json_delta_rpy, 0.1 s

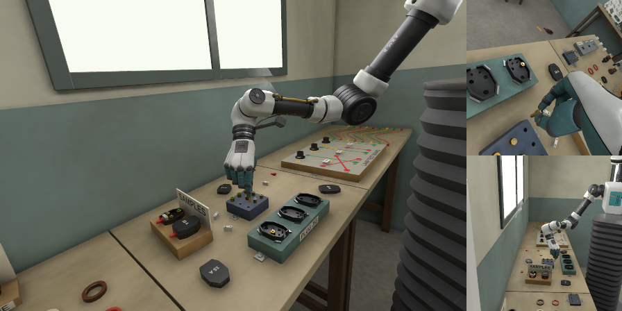R 466 -310 98, 0 -1 -100, 50 87 0, 0, tips 15 36 124, 17 57 125, 6 44 67, -10 40 58, -21 40 53. Base. Camera 639 215 375, -25 -92 -30, -95 28 -9

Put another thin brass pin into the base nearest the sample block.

{"arm": {"position": {"x": -6.2, "y": 21.2, "z": 2.0}, "middle": {"middle_x": -0.1, "middle_y": 0.1, "middle_z": -1.4}, "little": {"little_x": -0.4, "little_y": 1.0, "little_z": -1.1}}}
